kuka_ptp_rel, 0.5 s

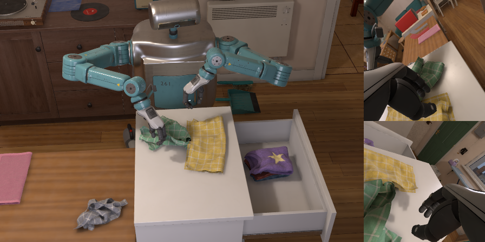R joints 123 36 -102 104 87 -56 36, 546 -84 298, 0 0 -100, 82 58 0, 28, tips 15 25 125, 21 69 125, 4 69 125. L joints 104 41 -65 129 98 -80 22, 367 74 321, -3 10 -99, -36 93 10, 24, tips 15 -27 124, 21 -66 126, 4 -66 125. Torso joints 241. Base. Camera 1986 -30 1600, -76 2 -65, 5 100 -2

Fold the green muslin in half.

R: PTP_REL {A1 -1.62, A2 3.57, A3 -2.71, A4 9.09, A5 -10.14, A6 0.24, A7 12.93}
R: GRIP(28.7)
L: PTP_REL {A1 1.06, A2 5.64, A3 3.34, A4 4.81, A5 -1.02, A6 1.61, A7 7.95}
L: GRIP(24.6)
